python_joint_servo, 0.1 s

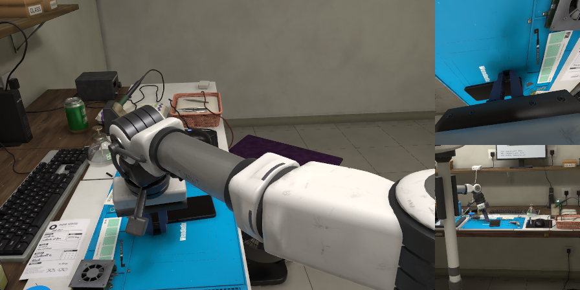R joints 62 86 93 44 81 71 -148, 255 -732 19, -22 -20 -96, 68 -73 -1, 12. Torso joints 476. Camera 601 -378 432, -75 -48 -46, -53 85 -2
arm.servo_j([1.090, 1.506, 1.627, 0.771, 1.409, 1.232, -2.579])
arm.gripper.move(0.012)
torso.move(0.476)

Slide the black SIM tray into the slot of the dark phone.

arm.servo_j([1.102, 1.505, 1.625, 0.754, 1.408, 1.234, -2.573])
arm.gripper.move(0.010)
